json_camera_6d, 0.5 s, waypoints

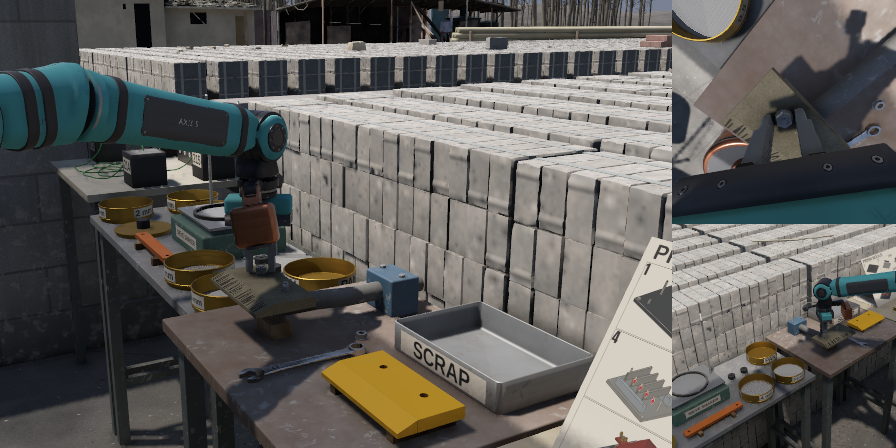R -131 69 1322, 1 97 25, 100 0 -3, 28. Camera 511, -1 -97 -25
{"arm": {"position": [-0.131, 0.069, 1.322], "rotation": [0.032, -0.252, 0.967, 0.999, 0.003, -0.032], "gripper": 0.028}}

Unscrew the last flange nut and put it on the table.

{"arm": {"position": [-0.130, 0.069, 1.322], "rotation": [-0.260, -0.242, 0.935, 0.966, -0.069, 0.250], "gripper": 0.000}}
